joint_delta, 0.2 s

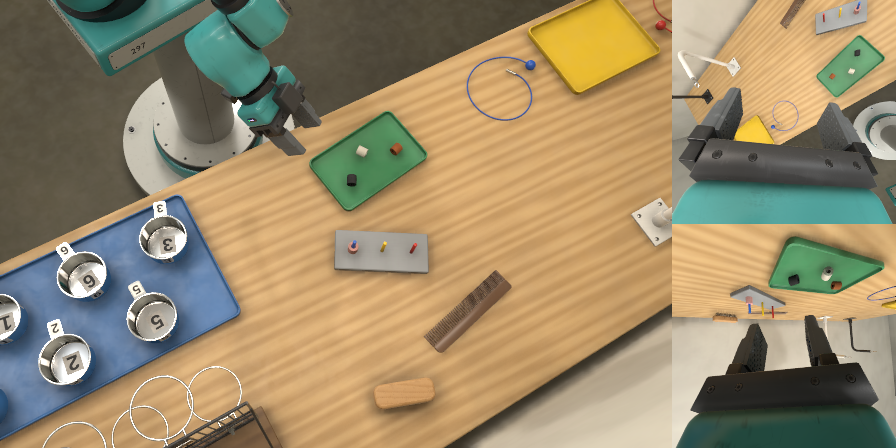R joints -21 33 127 35 -23 128, 551 -78 126, 65 27 -71, -44 89 -6, 49. L joints -17 11 119 -46 20 167, 602 185 369, 62 -20 -76, -72 -52 -46, 94. Camera 926 -385 998, -24 27 -93, 63 77 7

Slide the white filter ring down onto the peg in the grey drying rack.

R465563494446438596500 L500500500501499499500
